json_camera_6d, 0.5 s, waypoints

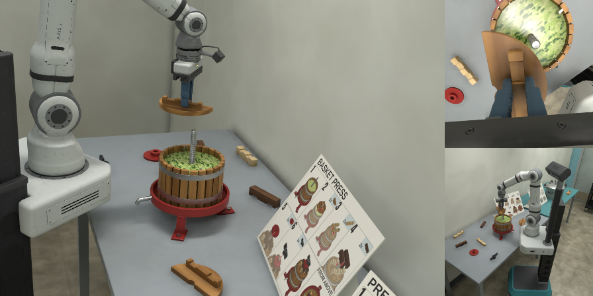R -101 -132 1637, -8 91 40, -29 36 -89, 16. Base. Camera 1629, 8 -92 -39
{"arm": {"position": [-0.101, -0.132, 1.637], "rotation": [0.954, 0.188, -0.234, -0.289, 0.364, -0.886], "gripper": 0.016}, "base": [0.000, 0.000, 0.000]}

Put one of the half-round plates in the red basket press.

{"arm": {"position": [-0.118, -0.116, 1.583], "rotation": [0.779, 0.310, -0.546, -0.622, 0.266, -0.736], "gripper": 0.000}, "base": [0.000, 0.000, 0.000]}
